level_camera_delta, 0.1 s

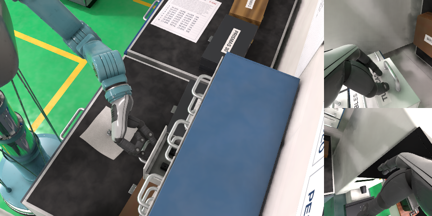R -443 514 363, 0 100 0, 34 0 -94, 96, tips 15 -12 123, 21 106 124, 4 106 125. L 4 753 341, 80 47 -38, 43 0 90, 10, tips 15 -29 124, 15 -65 126, 7 -44 74. Camera 1035, 4 86 52, 100 -5 0

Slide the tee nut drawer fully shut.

R500500500 L529500487500500500501t499500500i500500500m500500500
